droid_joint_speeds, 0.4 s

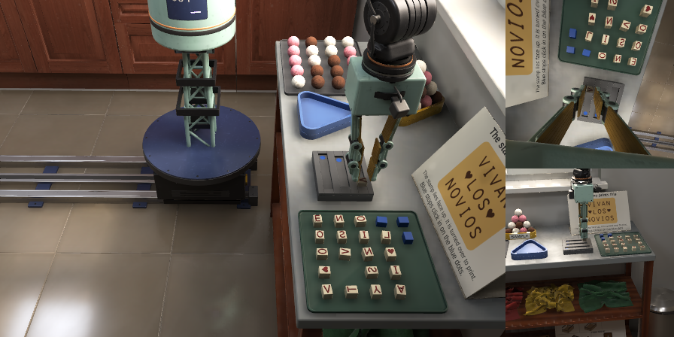R joints -28 60 81 0 39 26, 840 433 68, 0 0 -100, 4 -100 0, 24. Torso joints 231. Base. Camera 1583 189 751, -73 1 -68, 0 100 1

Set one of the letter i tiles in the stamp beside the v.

[0.06, 0.14, -0.48, -0.02, 0.29, -1.23, 0.81, 0.000, 0.000, 0.000, 0.000]
